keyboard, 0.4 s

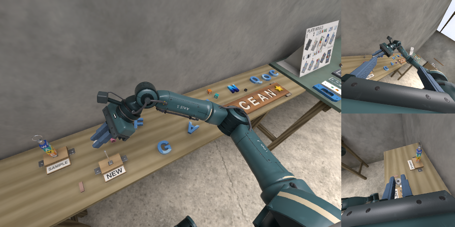R -185 449 247, -69 61 -39, -49 0 87, 16. L -221 294 -2, 50 7 86, 81 -38 -44, 110. Base. Camera 632, 7 77 63, 100 -9 0

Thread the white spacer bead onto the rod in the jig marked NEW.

R> a1 f16 s1 i1 q1 x7
